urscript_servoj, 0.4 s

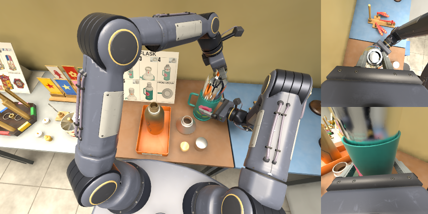R joints 2 68 -31 96 102 79 16, 539 -125 105, 45 85 -27, 88 -47 0, 103. L joints -32 46 -3 71 10 52 126, 541 -127 341, 13 -52 -85, -97 -23 0, 40. Torso joints 579. Base. Head 13 58. Camera 41 14 798, 51 12 -85, 22 -97 0
servoj([0.0307, 1.1835, -0.5325, 1.6827, 1.7889, 1.3825, 0.2791]) # right
rq_move(15) # right
servoj([-0.5543, 0.7952, -0.0501, 1.2408, 0.1821, 0.9005, 2.2039]) # left
rq_move(161) # left
set_torso([0.579])
set_base([0.000, 0.000, 0.0000])
set_head([0.2260, 1.0116])

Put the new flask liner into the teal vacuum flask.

servoj([0.0301, 1.1839, -0.5327, 1.6825, 1.7889, 1.3807, 0.2803]) # right
rq_move(38) # right
servoj([-0.4989, 0.8845, -0.0305, 1.3468, 0.2107, 0.7158, 2.1156]) # left
rq_move(185) # left
set_base([0.000, 0.000, 0.0001])
set_head([0.2230, 1.0095])
